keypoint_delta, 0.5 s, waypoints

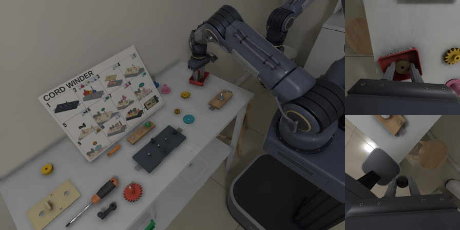R 369 574 765, 0 100 0, -6 0 100, 31. L 85 675 882, 0 100 0, -75 0 -66, 39. Base. Camera 696, -6 74 67, 100 8 0

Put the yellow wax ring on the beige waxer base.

R501501515498499530503499470 L500487501491500492508500506 B500500499
